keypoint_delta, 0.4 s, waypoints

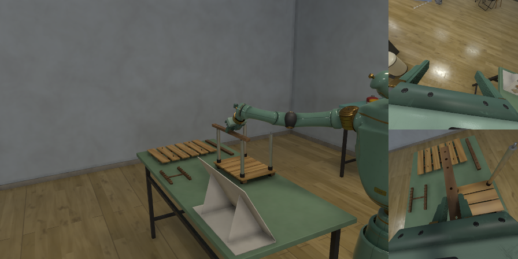R 184 541 1843, -32 69 65, 90 1 44, 25. L 637 468 819, -63 62 -47, -59 1 81, 110. Base. Camera 828, -1 28 96, 100 4 0

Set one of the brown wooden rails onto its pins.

R500508499510500505492500496 L500500500 B500500500
